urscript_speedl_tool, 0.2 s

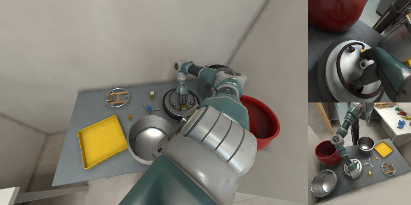R 205 654 486, 10 99 5, 5 5 -100, 94, tips 14 -6 124, 20 103 125, 5 103 126, -12 106 122, -28 105 102. Base. Head -48 56. Camera 733, 0 83 56, 100 0 0

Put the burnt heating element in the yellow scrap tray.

speedl(in_tool([-0.001, 0.001, -0.006, 0.08, -0.04, 0.01]), a=5)
rq_move(0)
set_thumb([-0.002, -0.013, -0.004])
set_index([-0.001, 0.005, 0.001])
set_middle([-0.004, 0.010, 0.000])
set_ring([0.000, 0.000, 0.000])
set_little([0.000, 0.000, 0.000])
set_base([0.000, 0.000, 0.00])
set_head([0.00, 0.00])
